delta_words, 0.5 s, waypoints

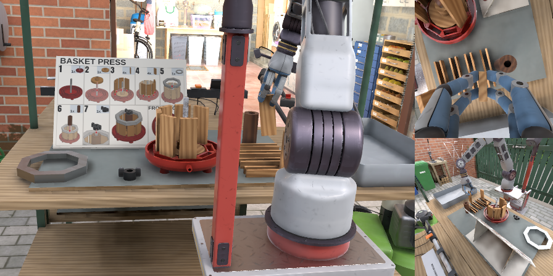R 199 283 1278, -28 96 -1, 6 2 100, 7, tips 18 -13 145, 18 10 145, -18 10 145, -18 -13 145. Base. Camera 472, 2 31 95, 100 -5 0

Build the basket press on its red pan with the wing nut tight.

R left 66 up 40 near 64 tipaway 9 cw 36 tipright 10 close 7t500531481i500458468m500457467r500543469 B500501500
